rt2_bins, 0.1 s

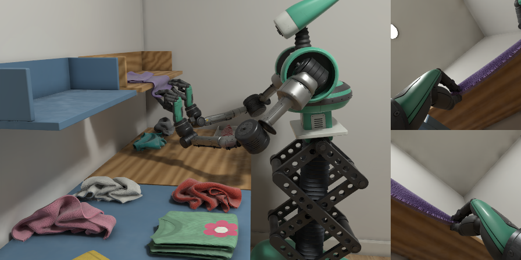R 621 -128 319, 89 -1 45, -45 -1 89, 0, tips 14 39 126, 25 49 125, 6 51 127, -10 41 58, -22 41 52. L 622 103 301, 90 0 44, 44 2 -90, 0, tips 15 -37 124, 24 -48 125, 6 -51 126, -10 -41 57, -22 -41 51. Base. Camera 243 1557 511, 15 -96 -23, -99 -15 0

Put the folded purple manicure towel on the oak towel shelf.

0 124 127 132 129 140 128 254 128 128 128 128 128 128 128 128 128 128 128 128 128 128 128 122 128 133 128 140 128 255 128 128 128 128 128 128 128 128 128 128 127 127 128 128 128 128 128 128
